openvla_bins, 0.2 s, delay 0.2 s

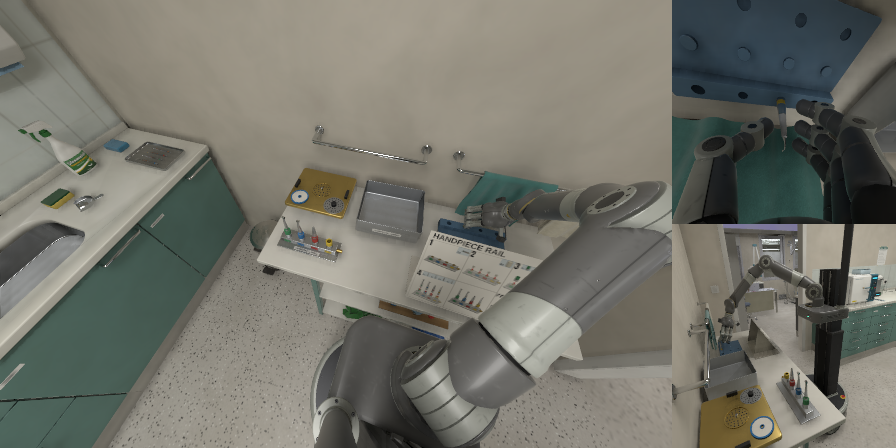R 600 -15 968, -6 14 99, -99 -14 -4, 27, tips 0 -26 176, 30 24 178, 0 24 178, -30 24 178. Base. Camera 903, 0 -57 -82

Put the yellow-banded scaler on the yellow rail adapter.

129 130 142 129 128 128 33 128 129 128 128 127 128 128 128 128 128 127 128 128 128 128
